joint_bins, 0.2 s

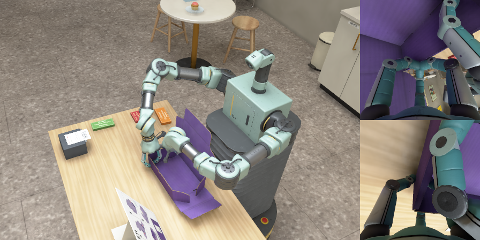R joints 111 21 -129 89 -78 70 138, 519 -112 829, -9 11 -99, 29 95 8, 18, tips 0 -17 149, 3 4 143, -24 18 146. L joints 88 15 -89 96 -91 72 38, 420 -117 879, -23 -54 -81, 94 -33 -5, 0, tips 0 6 131, 5 -3 131, -5 -3 132. Torso joints 256. Base. Camera 1046 907 2127, -41 -62 -67, -85 52 4

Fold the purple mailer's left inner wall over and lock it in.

128 128 128 128 128 128 128 6 128 128 128 128 128 128 128 128 128 129 129 129 129 129 129 128 35 128 128 128 128 128 128 128 128 128 128 128 128 128
